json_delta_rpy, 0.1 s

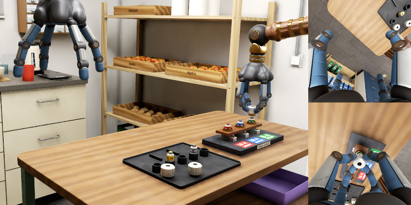R 658 -498 977, 0 0 -100, -93 38 0, 33, tips 0 -26 179, 26 0 179, -1 26 179, -27 0 178. L 684 305 1170, 0 0 -100, 0 -100 0, 195, tips 0 110 179, 110 0 179, 0 -110 179, -110 0 179. Base. Camera -168 723 1283, 74 -64 -21, -64 -76 3

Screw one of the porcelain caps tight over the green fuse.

{"right": {"position": {"x": -0.4, "y": 0.1, "z": -2.7}, "grip": 0.09}}
